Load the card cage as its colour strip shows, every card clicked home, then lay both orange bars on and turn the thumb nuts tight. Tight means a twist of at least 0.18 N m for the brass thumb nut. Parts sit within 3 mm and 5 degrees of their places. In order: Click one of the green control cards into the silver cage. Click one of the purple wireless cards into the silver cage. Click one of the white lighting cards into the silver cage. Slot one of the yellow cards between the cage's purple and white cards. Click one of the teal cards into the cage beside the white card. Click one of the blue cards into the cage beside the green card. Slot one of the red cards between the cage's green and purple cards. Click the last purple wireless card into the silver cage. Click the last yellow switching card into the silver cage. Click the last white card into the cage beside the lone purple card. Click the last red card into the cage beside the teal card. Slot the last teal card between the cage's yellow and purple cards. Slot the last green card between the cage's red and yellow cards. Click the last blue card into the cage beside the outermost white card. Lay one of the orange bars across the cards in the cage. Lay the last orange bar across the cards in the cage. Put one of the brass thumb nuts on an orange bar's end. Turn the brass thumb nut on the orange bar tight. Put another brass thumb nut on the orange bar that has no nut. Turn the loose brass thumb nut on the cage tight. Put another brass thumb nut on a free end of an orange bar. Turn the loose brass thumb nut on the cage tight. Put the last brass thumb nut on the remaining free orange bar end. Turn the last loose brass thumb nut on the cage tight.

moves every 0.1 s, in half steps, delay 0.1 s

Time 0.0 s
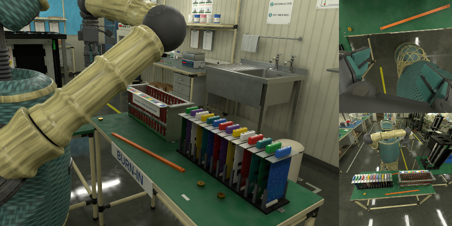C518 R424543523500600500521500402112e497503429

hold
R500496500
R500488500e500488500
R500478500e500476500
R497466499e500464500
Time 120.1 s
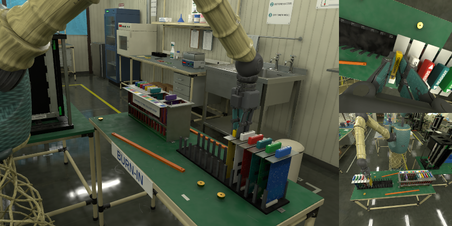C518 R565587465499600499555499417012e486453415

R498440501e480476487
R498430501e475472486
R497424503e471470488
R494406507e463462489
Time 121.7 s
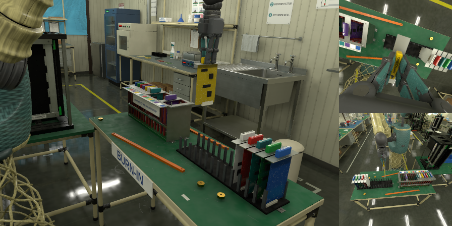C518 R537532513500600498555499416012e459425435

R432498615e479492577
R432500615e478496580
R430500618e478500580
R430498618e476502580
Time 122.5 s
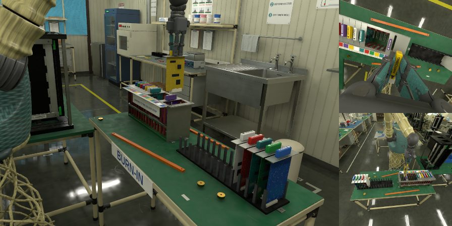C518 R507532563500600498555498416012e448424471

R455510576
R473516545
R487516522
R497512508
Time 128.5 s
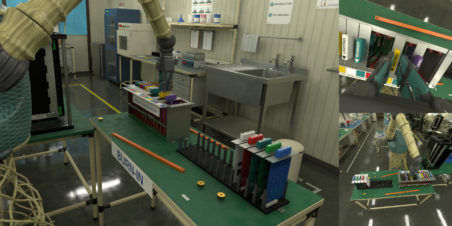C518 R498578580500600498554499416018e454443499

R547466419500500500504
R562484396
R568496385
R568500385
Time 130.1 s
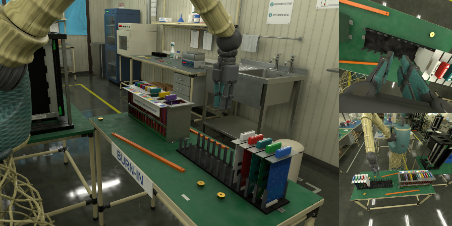C518 R551570488499600499555500416022e476440429

R567504387e517528433
R557512404e516528448
R543520425e518528463
R526522457e514522481
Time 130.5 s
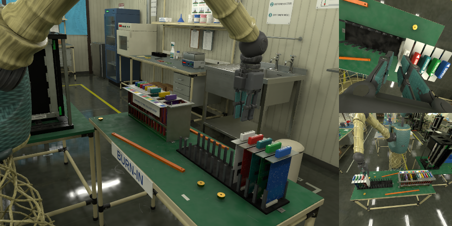C518 R567572462499600499555500416022e480446414

R512522482
R502514495
R500506500
hold
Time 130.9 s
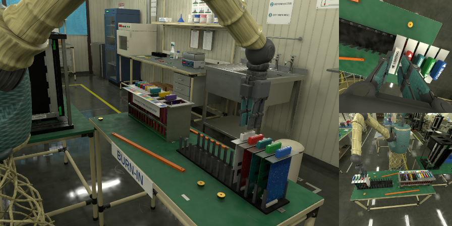C518 R569577458499600499555500416022e482450411

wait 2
R498498501
hold
R496498501
hold
R498498501
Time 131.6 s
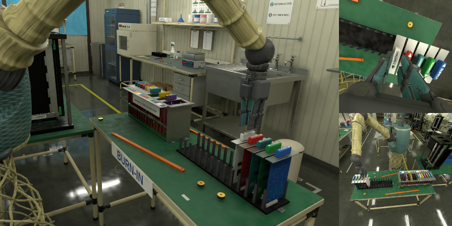C518 R569577458499600499555499416022e482450411

hold
hold
R498524501
R499546503
R501552502
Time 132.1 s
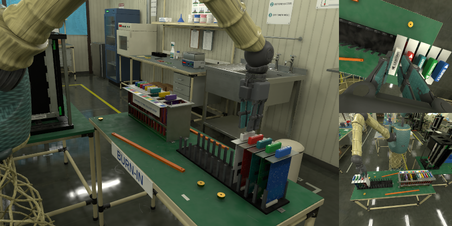C518 R569580458499600499555499416022e483450412

R501540502
R497522499
R496504501499500498478
hold
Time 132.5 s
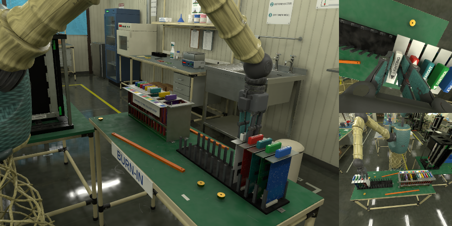C518 R569587458499600499555499416021e486454414

R498498501500500500500
hold
R500498500
R498488501
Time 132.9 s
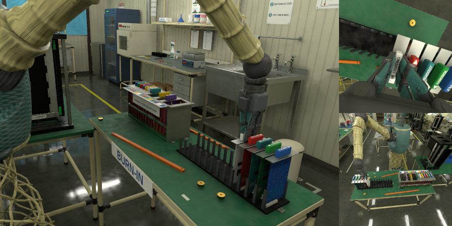C518 R569587458499600499555499416012e486454414

R498474501
R498454501e484482487
R498440501e481478484
R498430501
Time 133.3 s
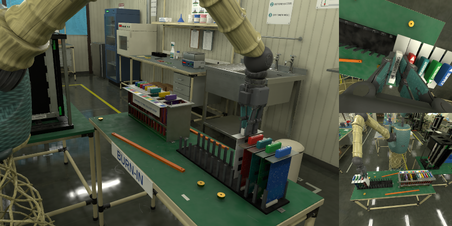C518 R569582458499600499555499416012e484452413

R497424503
R494406507
R490388513
R476382533e456454502
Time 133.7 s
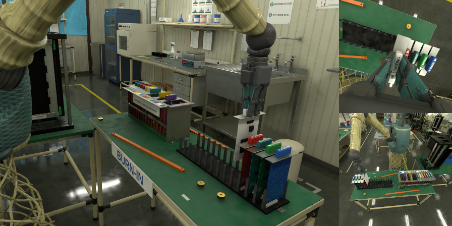C518 R569563459500600499555499416012e478445410

R464386557
R453404581
R442424598
R437444607e466462550
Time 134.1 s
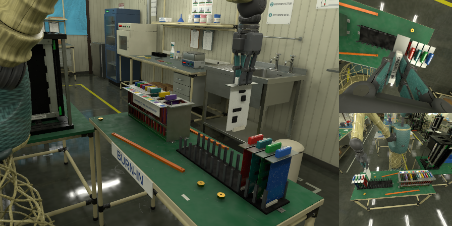C518 R561541472500600498555499416012e468434414

R435458612e471470552
R433472614e474474560
R432482617e474478564
R431488620e475480568
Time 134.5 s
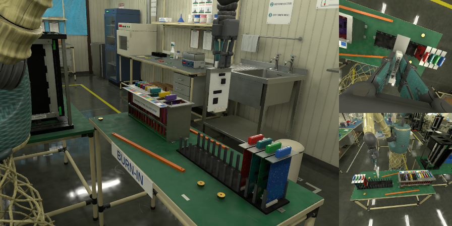C518 R547533496500600498554498416012e461426427

R429492619e479484571
R430498618
R432500617
R431500620
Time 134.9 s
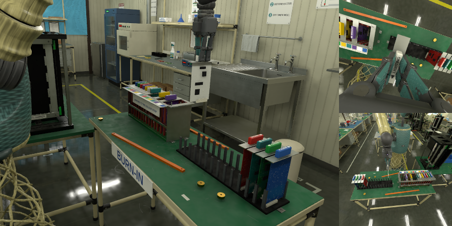C518 R532531521500600498554498416012e456423443

R430500618
R432498615e479502573
R436500609
R447506594
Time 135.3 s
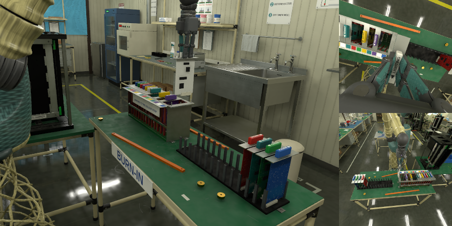C518 R518531546500600498554498416012e450422460

R455510578
R472514548
R487516522
R496512506
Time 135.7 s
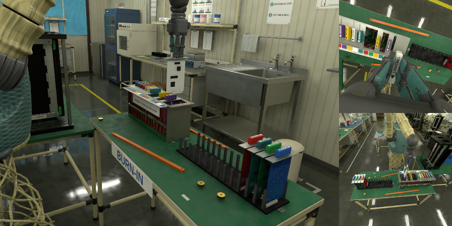C518 R510534560500600498554498416012e446423472

R499506503
hold
R498500501
hold
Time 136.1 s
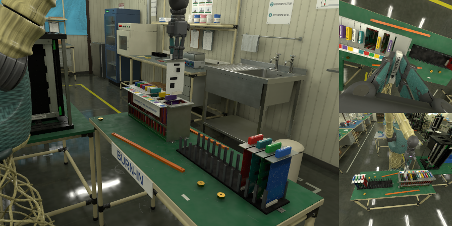C518 R509535561500600498554499416012e447424473

hold
hold
hold
hold
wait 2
